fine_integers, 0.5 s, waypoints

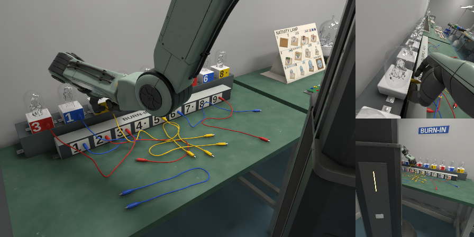R 568 -235 102, 26 -20 -95, -62 -79 0, 13, tips 22 34 129, 23 79 131, 8 53 87, -13 48 78. Base. Camera 9 427 554, 34 -79 -51, -92 -39 0
56760,-23460,10182,28315,-9773,4750,1286,2168,3374,12866,2311,7870,13080,829,5270,8724,-1336,4836,7846,0,0,0

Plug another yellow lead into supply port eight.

53463,-21469,12808,28316,-9770,4746,1224,2174,3399,12866,2327,7880,13077,829,5246,8861,-1336,4820,7978,15,0,-4
